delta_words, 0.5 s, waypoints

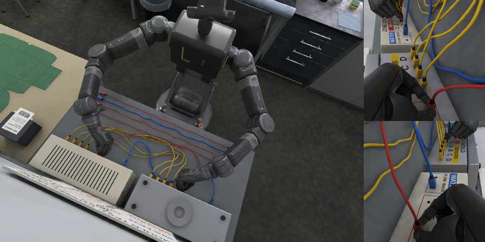R -260 892 229, -24 71 -66, 92 -4 -38, 0, tips 16 37 124, 16 58 126, 6 45 63, -10 43 56, -22 42 51. L 101 892 80, -29 71 -64, 92 3 -38, 0, tips 18 -37 123, 17 -58 125, 7 -45 63, -10 -43 56, -22 -42 51. Base. Camera 951, 11 90 41, 99 -12 0

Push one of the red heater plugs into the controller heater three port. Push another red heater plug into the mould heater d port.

R down 3 away 4 cw 1t503533483i506467482m500500501r500500500l500500500 L right 2 down 3 away 3 ccw 1 open 1t502470485i505531484m500500500r500500499l500500500 B501500500
